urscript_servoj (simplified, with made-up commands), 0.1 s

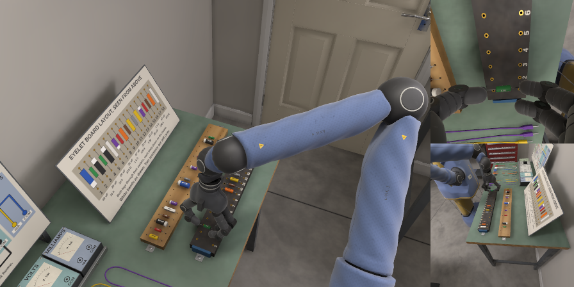R joints -3 129 20 130 -60 45 -23, 507 -368 913, -1 20 -98, -100 9 2, 42, tips 0 -33 158, 15 33 160, -15 29 159. Torso joints 353. Base. Camera 232 147 1945, 28 -60 -75, -91 -42 0
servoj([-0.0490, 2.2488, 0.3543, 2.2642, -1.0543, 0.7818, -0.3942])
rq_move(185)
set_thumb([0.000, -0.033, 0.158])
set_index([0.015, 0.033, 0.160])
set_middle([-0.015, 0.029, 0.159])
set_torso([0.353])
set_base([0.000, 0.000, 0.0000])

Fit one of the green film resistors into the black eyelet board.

servoj([-0.0607, 2.2363, 0.3527, 2.2840, -1.0425, 0.7674, -0.3783])
rq_move(209)
set_thumb([0.000, -0.030, 0.157])
set_index([0.015, 0.029, 0.159])
set_base([0.000, 0.000, -0.0005])
